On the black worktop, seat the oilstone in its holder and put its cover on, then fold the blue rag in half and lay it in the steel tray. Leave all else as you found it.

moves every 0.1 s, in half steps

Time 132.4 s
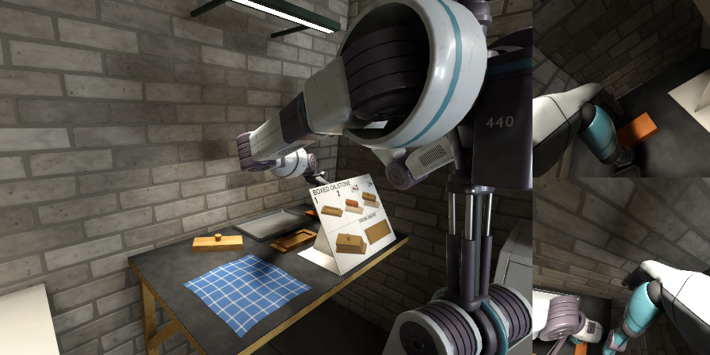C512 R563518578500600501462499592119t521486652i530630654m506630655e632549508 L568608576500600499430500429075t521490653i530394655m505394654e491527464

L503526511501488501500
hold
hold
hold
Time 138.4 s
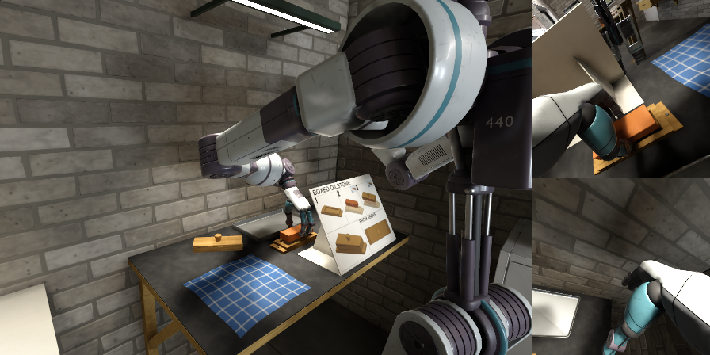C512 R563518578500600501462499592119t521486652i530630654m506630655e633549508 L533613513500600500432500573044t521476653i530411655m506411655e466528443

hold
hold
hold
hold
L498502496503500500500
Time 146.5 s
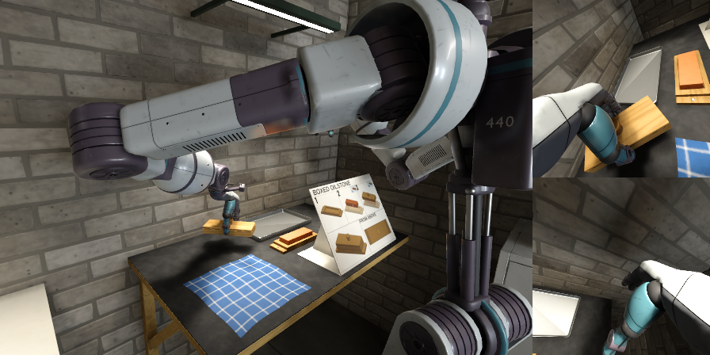C512 R563518578500600501462499592119t521486652i530630654m506630655e632549508 L468603499500600502478501402070t522489653i530399655m506398655e431511369

L561494494499562499500t501475497i500517498
L561494496499562499500t501476498i500516499m500509499
L561494496499562499500t501477498i500515499
L562496498499562499500
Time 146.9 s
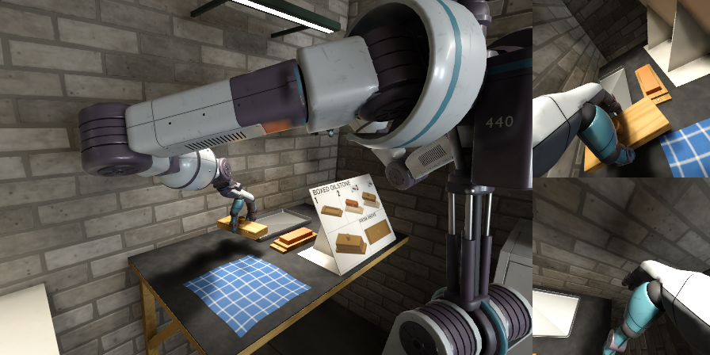C512 R563518578500600501462499592119t521486652i530630654m506630655e632549508 L480601498500600501438501421070t522489653i530399655m506398655e432512375

L562498501499562499500
L561500502499562499500e512520560
L560500504499564499500e514518567
L560500506499562499500
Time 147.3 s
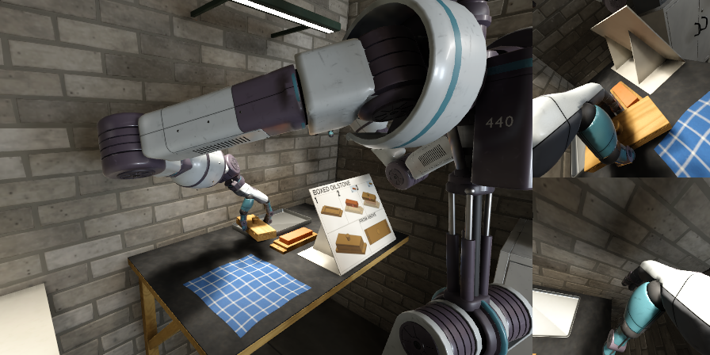C512 R563518578500600501462499592119t521486652i530630654m506630655e632549508 L493601498500600502410501456070t522489653i530399655m506398655e434516386

L560500509499562499500
L560502512497562500500
L561504513497562500500
L560504515497562500500e536514591
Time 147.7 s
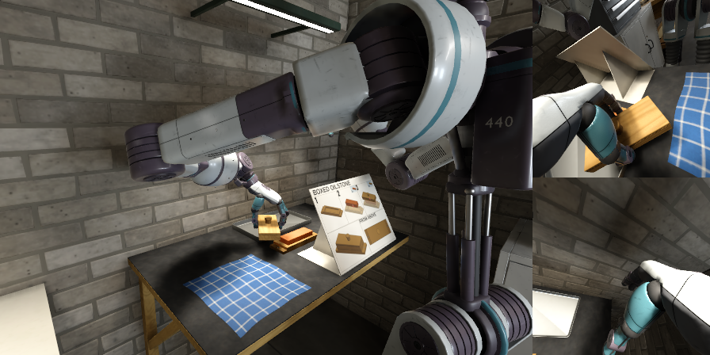C512 R563518578500600501462499592119t521486652i530630654m506630655e632549508 L505602500501600501400501499070t522489653i530399655m506398655e439521402

L557504518499562501500e539508593
L557504521499562501500e546508595
L559508522499562501500e551512597
L559508528499560501500e557510597
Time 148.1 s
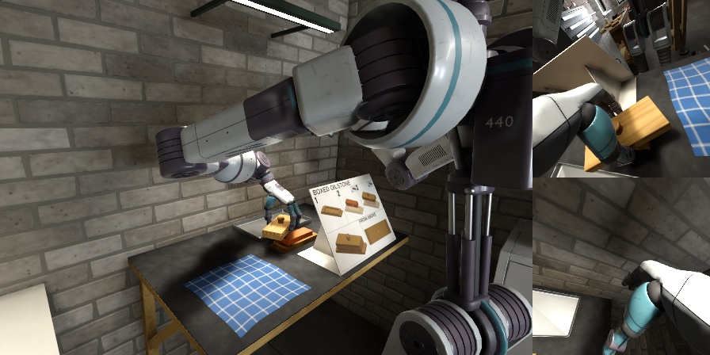C512 R563518578500600501462499592119t521486652i530630654m506630655e632549508 L517603504501600501410500543070t522489653i530399655m506398655e448523421

L565512536499556501500e567510601
L567516546499550501500e574508599
L555522541499534501500
L536526528499518501500
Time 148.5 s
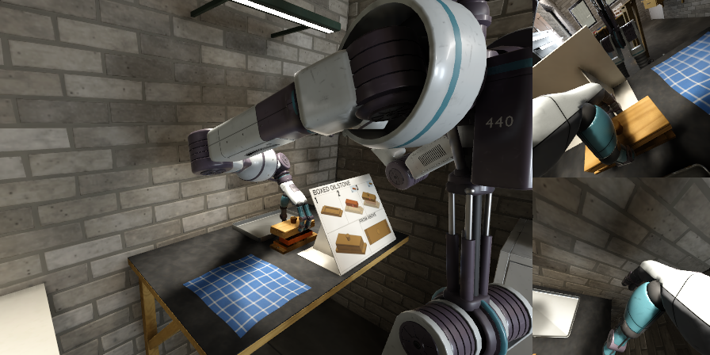C512 R563518578500600501462499592119t521486652i530630654m506630655e632549508 L530607512501600500430501571070t521489653i530399655m506398655e462525440

L516516515
hold
hold
hold
